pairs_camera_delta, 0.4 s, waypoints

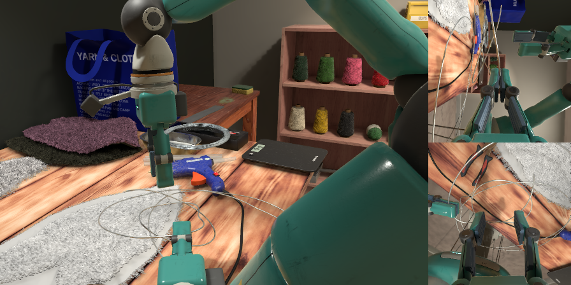R -85 49 573, 5 96 27, -33 -24 92, 44. L -45 129 500, -9 -37 92, -2 -93 -37, 1. Camera 446, -2 -93 -37

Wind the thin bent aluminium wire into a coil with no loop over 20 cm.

R: position x=+26 y=+2 z=-6 rotation rx=+0.9 ry=+47.1 rz=+11.0 | L: position x=+1 y=+0 z=+0 rotation rx=+0.0 ry=+0.3 rz=+0.0 grip=-1
